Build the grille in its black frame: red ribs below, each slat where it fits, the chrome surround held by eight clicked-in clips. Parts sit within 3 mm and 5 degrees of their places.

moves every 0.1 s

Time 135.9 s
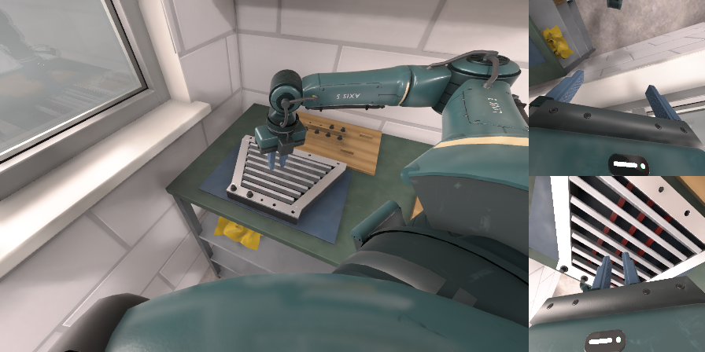C547 R510598352496600509594500534020e585536332 L405542274500600500418500443110e383500203 E465547

R535501538498500499500e516498488
R535501538498500499500
R535501538
R536501538499500499500
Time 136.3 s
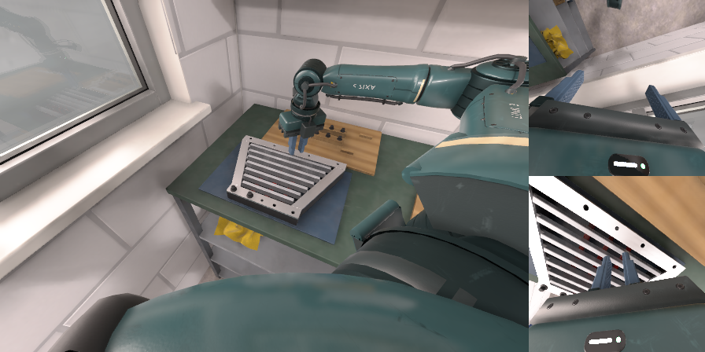C547 R523599366497600506594501534020e592536328 L405542274500600500418500443110e383500203 E465547

R536500538498500499500
R536501538498500499500
R535501537498500499500
R535500537
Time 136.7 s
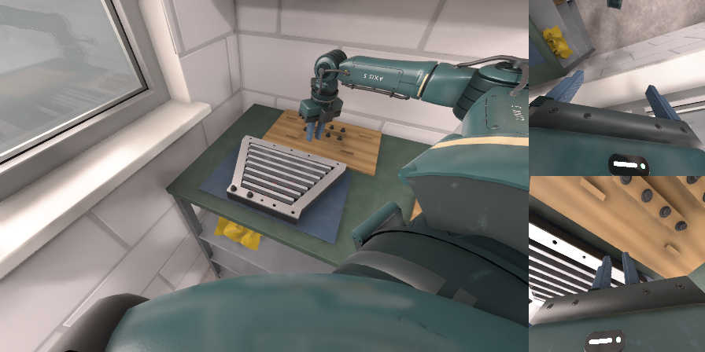C547 R541599384498600502594501534020e592537328 L405542274500600500418500443110e383500203 E465547

R534500538499500499500
R534501537498500499500
R528501531e484497511 Le500501500
R521501523499500499500
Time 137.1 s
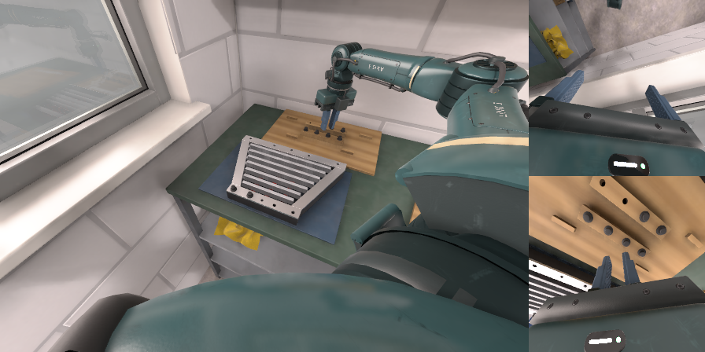C547 R554600399499600500594501534020e586536332 L405542274500600500418500443110e383500203 E465547

R511499513
hold
hold
hold
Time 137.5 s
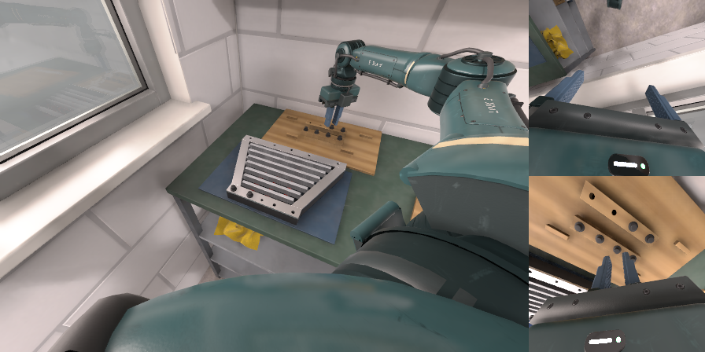C547 R557599403500600499594500534020e584536334 L405542274500600500418500443110e383500203 E465547

R501511500
R501521499
R500525499
R499521500
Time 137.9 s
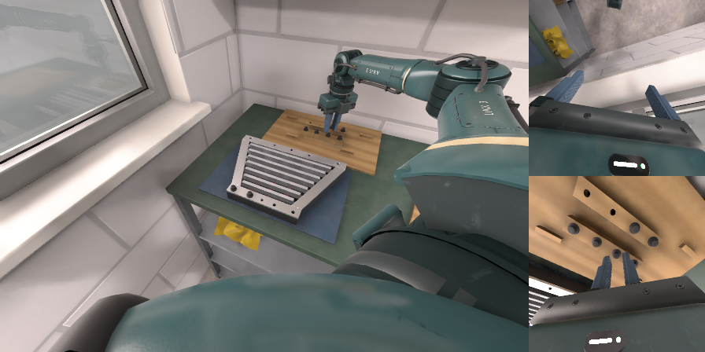C547 R558605403500600499594500534020e583538334 L405542274500600500418500443110e383500203 E465547

R500513500
hold
hold
R500499500501500500480
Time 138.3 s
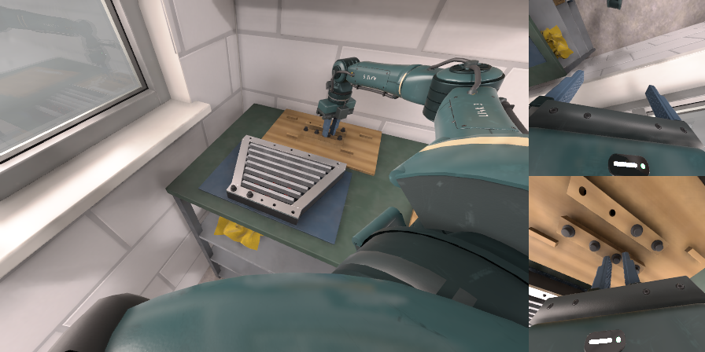C547 R558610403500600499594500534020e583539334 L405542274500600500418500443110e383500203 E465547

hold
R500500500
hold
hold
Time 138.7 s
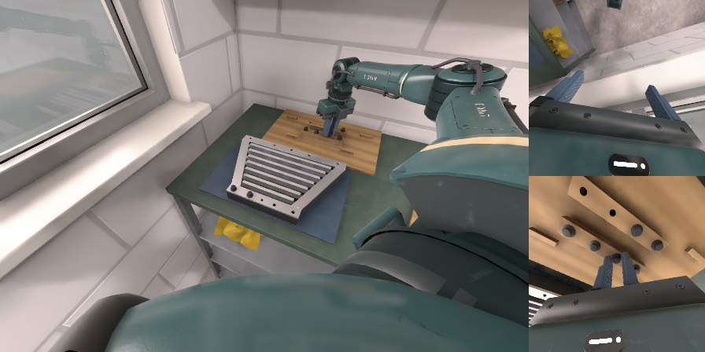C547 R557610403500600500594500534012e583539334 L405542274500600500418500443110e383500203 E465547

hold
hold
hold
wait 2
R500484500
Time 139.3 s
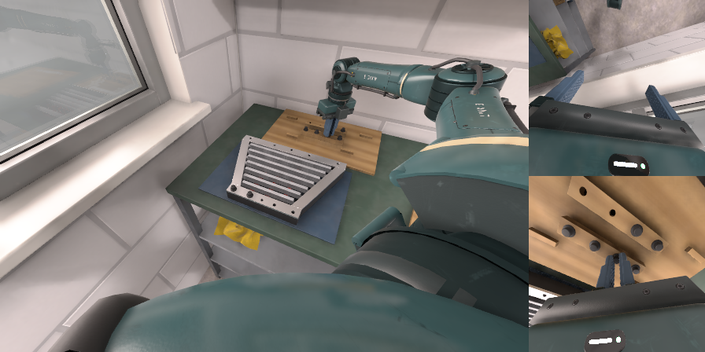C547 R557610403500600500594500534010e583539334 L405542274500600500418500443110e383500203 E465547

R498468498
R492463487
R484469475
R478482465
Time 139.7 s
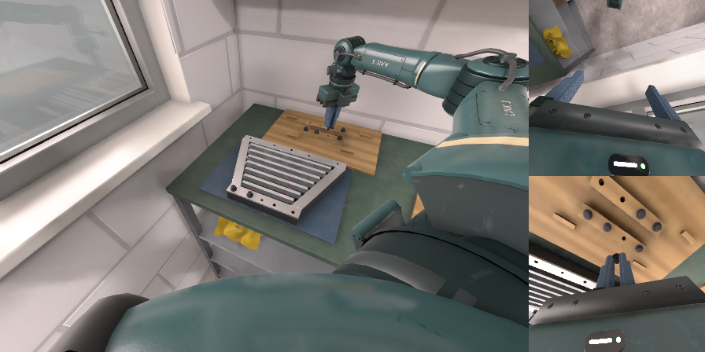C547 R554596397500600501594500534010e588535330 L405542274500600500418500443110e383500203 E465547

R473494459
R471500455
R470501455
R471501455
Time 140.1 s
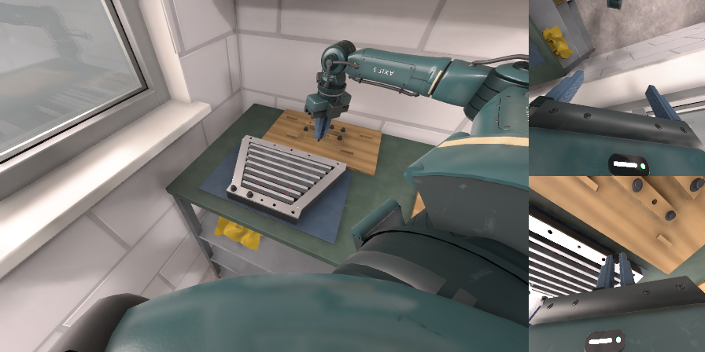C547 R541594377500600501594500534010e595536325 L405542274500600500418500443110e383500203 E465547

R470501454499500500500
R470501454
R470501455
R470501455e495497503
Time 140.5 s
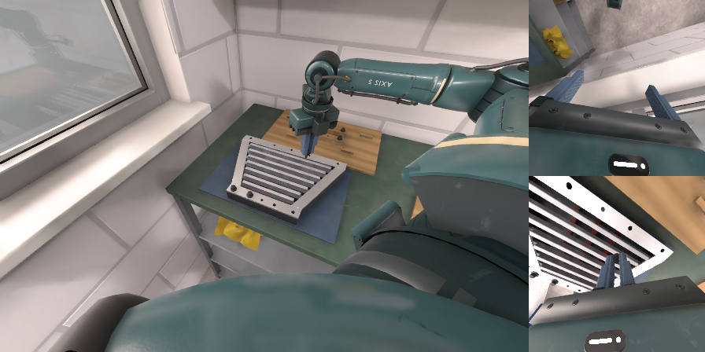C547 R530594360500600501594499534010e596536324 L405542274500600500418500443110e383500203 E465547

R470501454e492496506
R470501455e489496509
R470501455
R470500455
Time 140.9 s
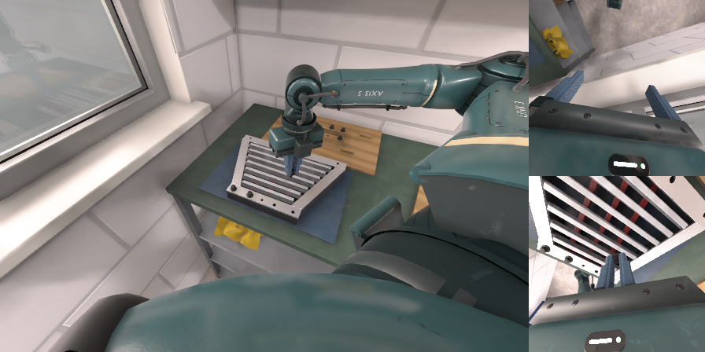C547 R516594338500600500594499534010e591535328 L405542274500600500418500443110e383500203 E465547

R471502456
R476509463
R482516472
R490512485
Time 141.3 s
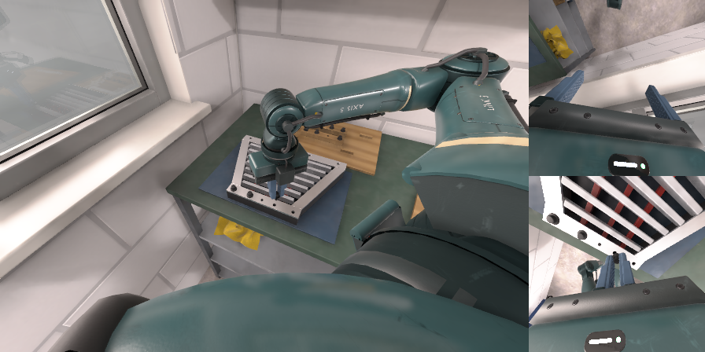C547 R507599323501600500594499534010e581535335 L405542274500600500418500443110e383500203 E465547

hold
R500500499
hold
R500501500
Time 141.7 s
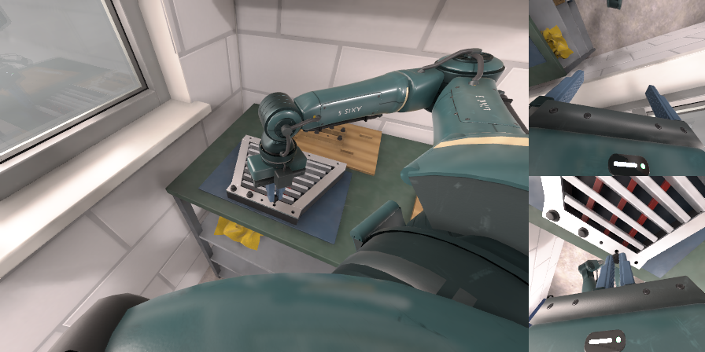C547 R507599323500600500594500534010e580535335 L405542274500600500418500443110e383500203 E465547

R500504501
R500507500
R500509500
R500509500
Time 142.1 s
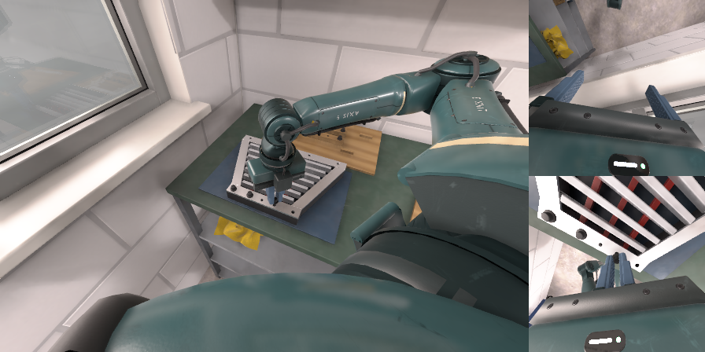C547 R507602323500600499594500534010e580536336 L405542274500600500418500443110e383500203 E465547

R500510500
R500511500
R500512500
R500512500e498499502
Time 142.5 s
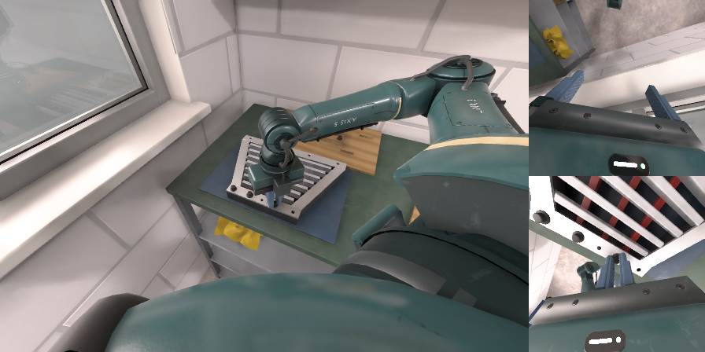C547 R507605323500600500594500534010e579538336 L405542274500600500418500443110e383500203 E465547

R500511500500500500500e499499501
R501509500e499502500
R501504500
R501499500
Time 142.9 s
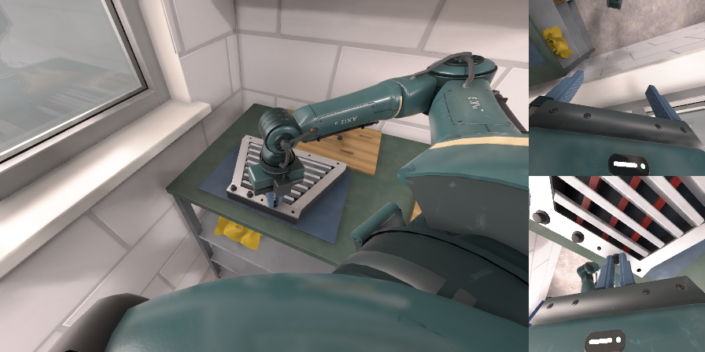C547 R507605323500600500594500534010e579537336 L405542274500600500418500443110e383500203 E465547

R500498500
R500497500
hold
hold
R500497500500500500510
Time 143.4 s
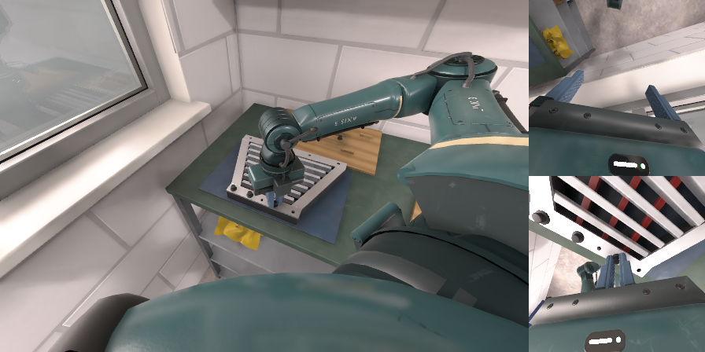C547 R507605323500600500594500534011e579537336 L405541274500600500418500443110e383500203 E465547

hold
hold
hold
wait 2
R505487505
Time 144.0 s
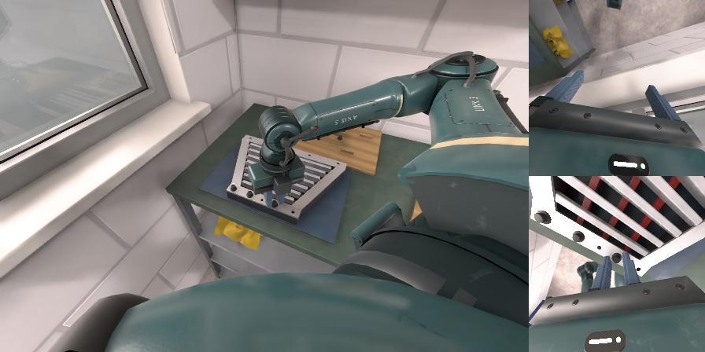C547 R507605323500600500594500534020e579536336 L405542274500600500418500443110e383500203 E465547

R511475513
R522481526499500500500
R531494538498500499500
R536501544497500499500
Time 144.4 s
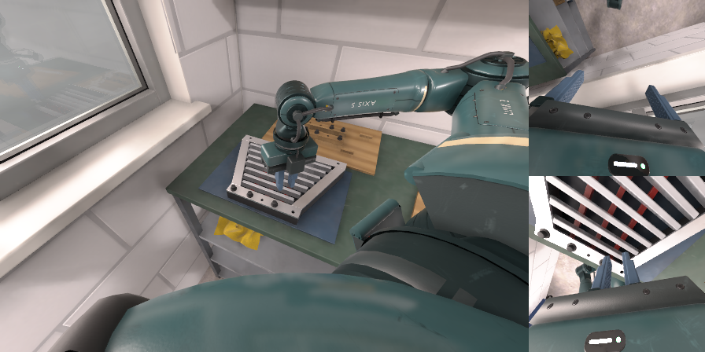C547 R515598334500600499594500534020e589535330 L405542274500600500418500443110e383500203 E465547

R536501544497500499500
R536501544498500499500
R536501543498500499500
R537501543498500499500
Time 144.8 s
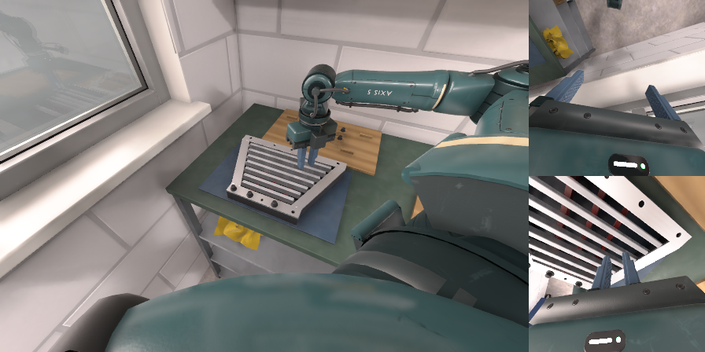C547 R530598353501600494594501534020e597537324 L405542274500600500418500443110e383500203 E465547

R536501544498500498500
R536501544498500498500
R535501544498500499500e495497505
R535500544499500499500e492497507
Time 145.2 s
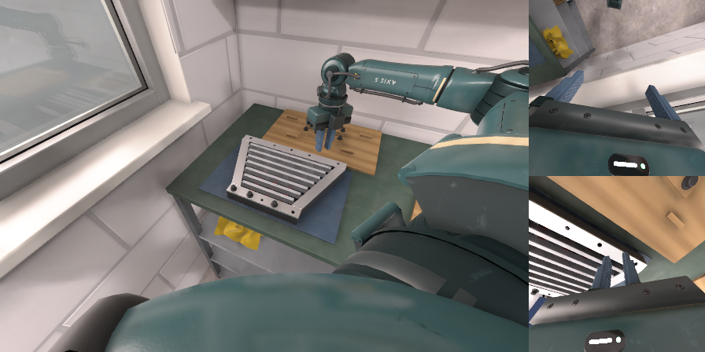C547 R546599371503600490594501534020e597537324 L405542274500600500418500443110e383500203 E465547

R535501544499500499500e488498511
R535502544498500499500e483499514
R534501543498500499500e478498517 Le501499500
R528501536
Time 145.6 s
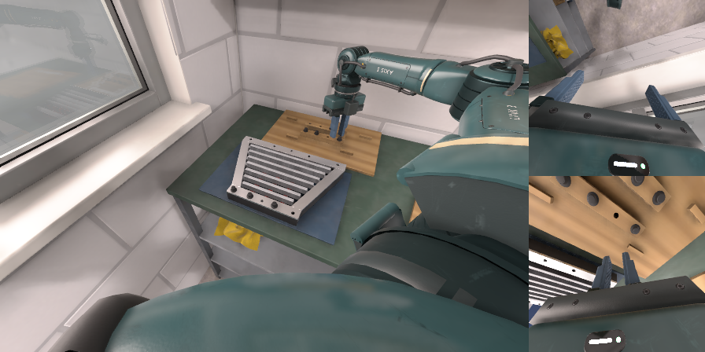C547 R559600388503599488594501533020e590537329 L405543274500600500418500443110e383500203 E465547

R521500528500499499500
R512500516
hold
R499500501
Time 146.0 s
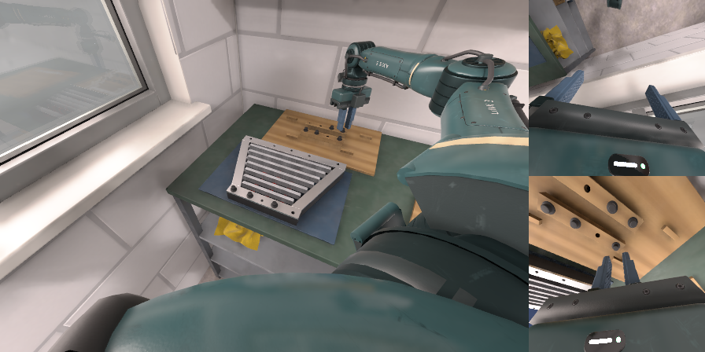C547 R567600398504599487594501534020e584537333 L405542274500600500418500443110e383500203 E465547

R499500501500500499500
hold
hold
R500511500
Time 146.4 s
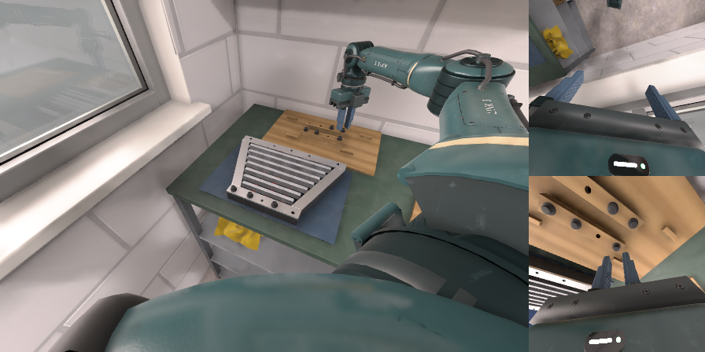C547 R567600398505599487594500534020e584537333 L405542274500600500418500443110e383500203 E465547

R500521500
R500524501
R500521501
R499512500
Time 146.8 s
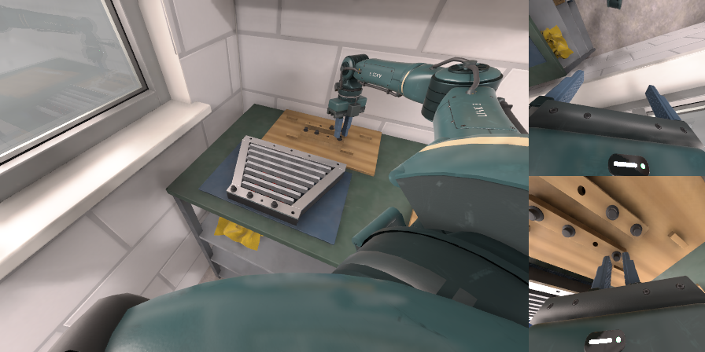C547 R567609398505599486594500534020e582540334 L405542274500600500418500443110e383500203 E465547

R499504500
hold
hold
R501500500500500500479
hold
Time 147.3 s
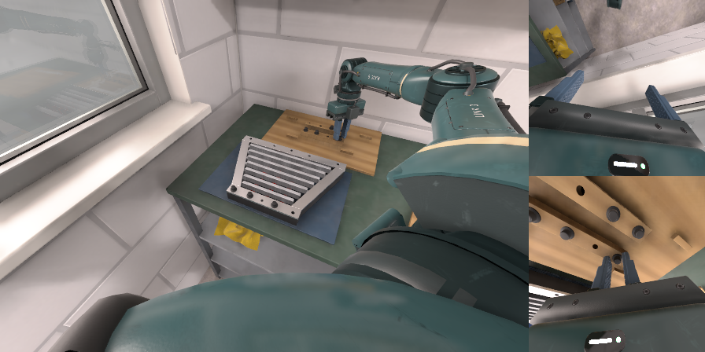C547 R567610398505599487594500534020e582540334 L405542274500600500418500443110e383500203 E465547

hold
hold
hold
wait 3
R500484500
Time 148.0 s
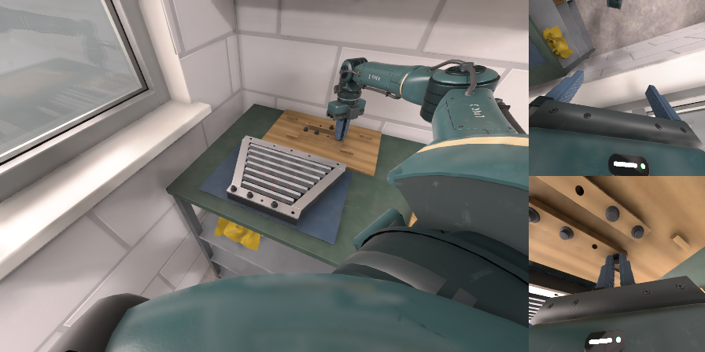C547 R567610398505599487594500534010e582540334 L405542274500600500418500443110e383500203 E465547

R498468498
R492463487
R485469475
R478482464
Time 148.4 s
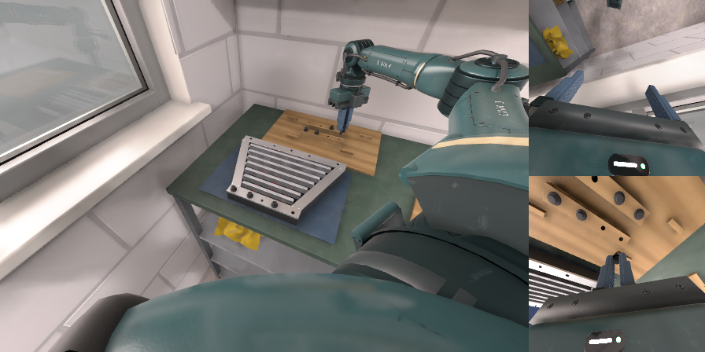C547 R564597393505599487594500534010e588536330 L405542274500600500418500443110e383500203 E465547

R474494458
R472500455
R471500454
R471500454
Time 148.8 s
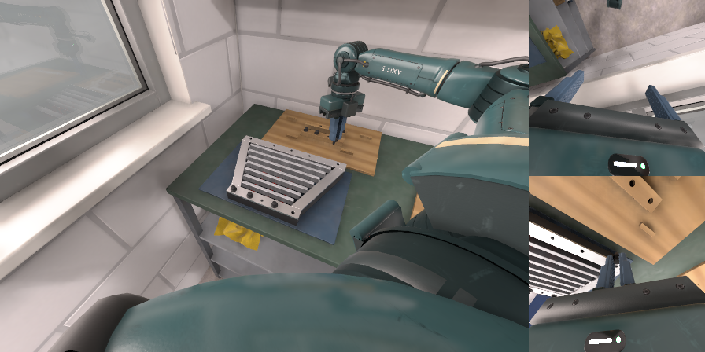C547 R554595377505599487594499534010e597536323 L405542274500600500418500443110e383500203 E465547

R472501454
R471501454
R471501454
R471501454500500500500
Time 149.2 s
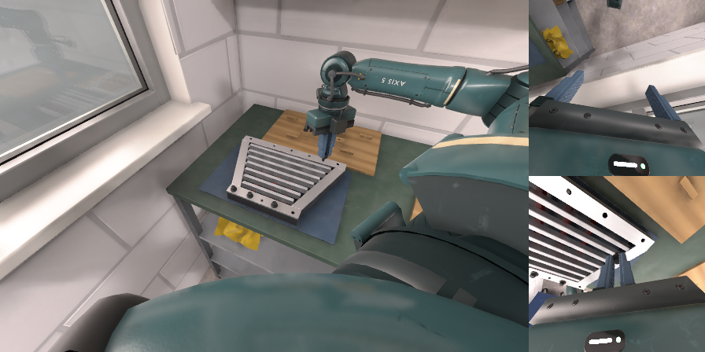C547 R540595355505599487594500534010e600537321 L405542274500600500418500443110e383500203 E465547

R471501454
R471501454
R471501454
R471501454e487495512 Le501500500
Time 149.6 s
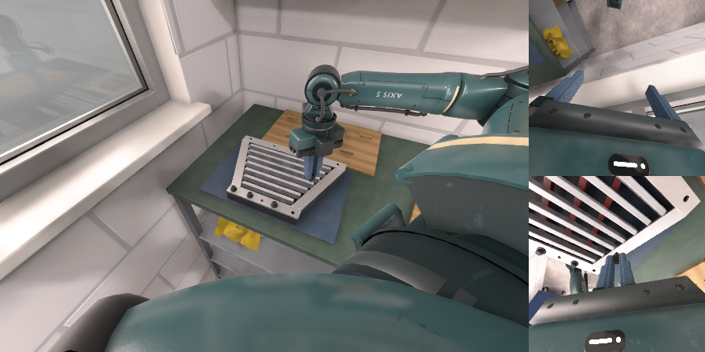C547 R530595338505599488594499534010e598537323 L405542274500600500418500443110e383500203 E465547

R472502456
R476508463
R482516471
R490513485
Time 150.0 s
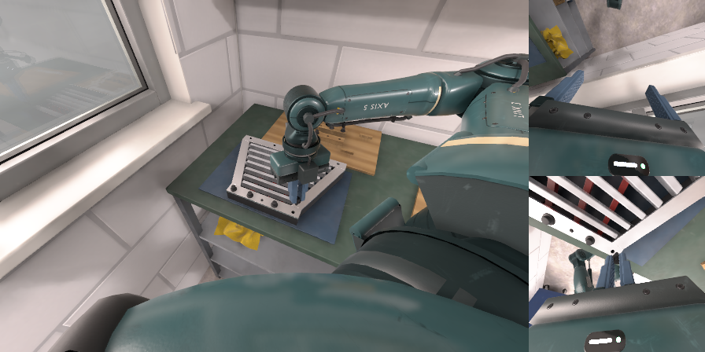C547 R519598319506599487594499534010e590535329 L405542274500600500418500443110e383499203 E465547

R497505495
hold
hold
R500503501
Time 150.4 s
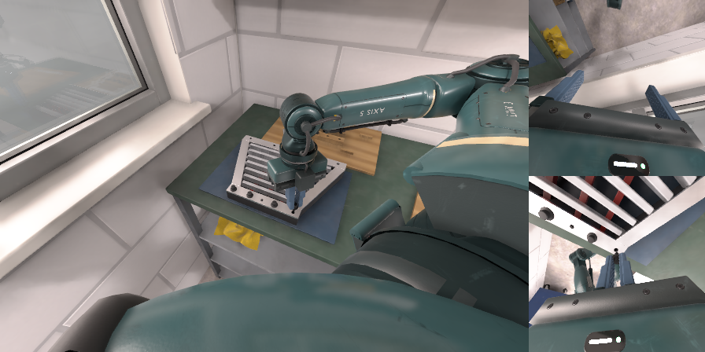C547 R518599318505599487594500534010e590536330 L405542274500600500418500443110e383499203 E465547

R499507501
R499509500
R500509500
R500510500
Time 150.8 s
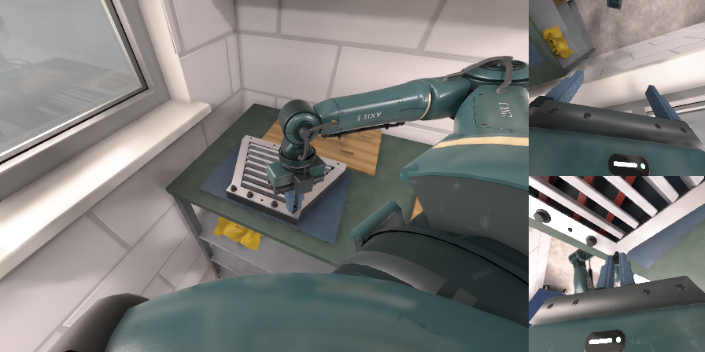C547 R518603318505599487594500534010e589537330 L405542274500600500418500443110e383499203 E465547

R500511500
R500512500
R500511500
R500511500
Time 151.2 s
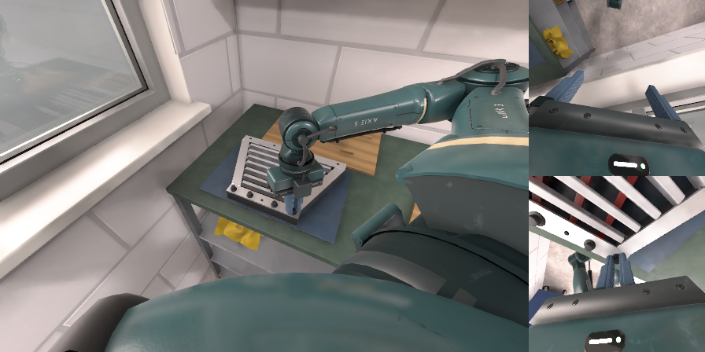C547 R518606318505599487594500534010e589538331 L405542274500600500418500443110e383499203 E465547

R500510500
R500504500
R500498500
R500497500
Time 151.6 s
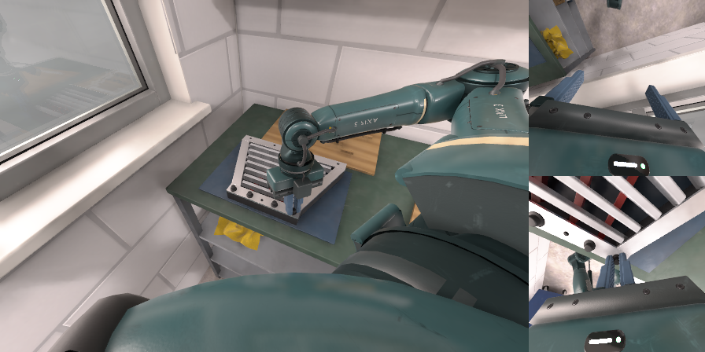C547 R518606318505599487594500534010e589538330 L405542274500600500418500443110e383499203 E465547

hold
hold
hold
R500497500500500500510
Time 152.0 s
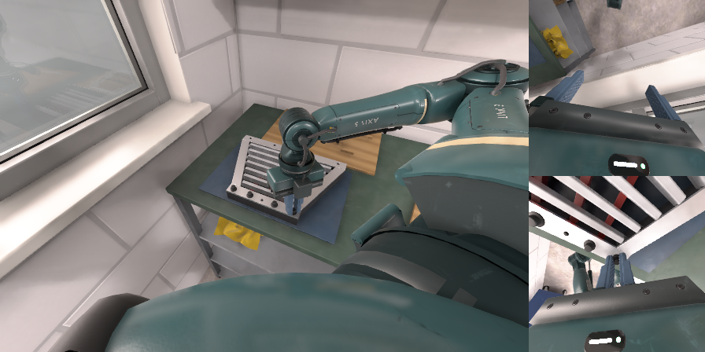C547 R518606318505599487594500534010e589538330 L405542274500600500418500443110e383499203 E465547

hold
hold
hold
hold
hold
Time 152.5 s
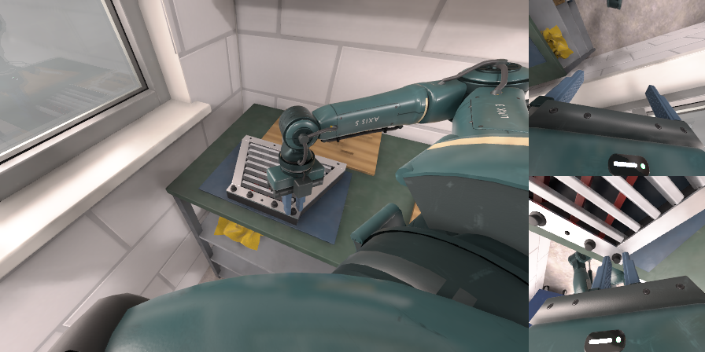C547 R518605318505599487594500534020e589537330 L405542274500600500418500443110e383499203 E465547

R502487506
R504475516
R508481533501500501500
R511494548502500501500
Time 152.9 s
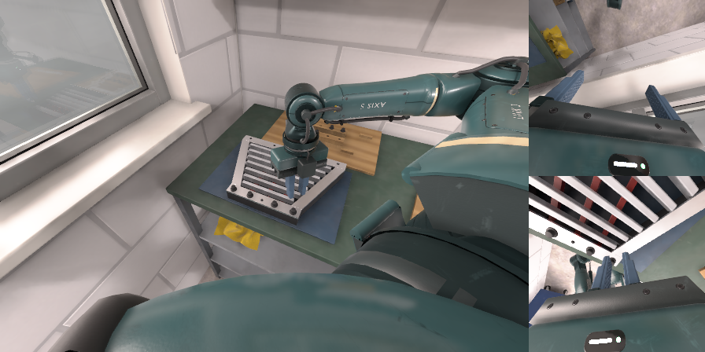C547 R520598328504599488594500534020e592536328 L405542274500600500418500443110e383499203 E465547

R513500555502500501500
R513501556502500500500
R513501556503500500500
R513502555503500501500e495496504 Le500500500
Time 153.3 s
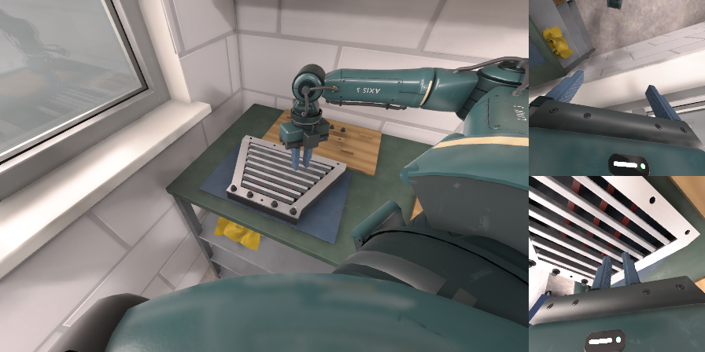C547 R525598352503600491594500534020e593536327 L405542274500600500418500443110e383499203 E465547

R512502555503500501500
R512501556503500500500
R512501556503500500500
R512501556503500501500
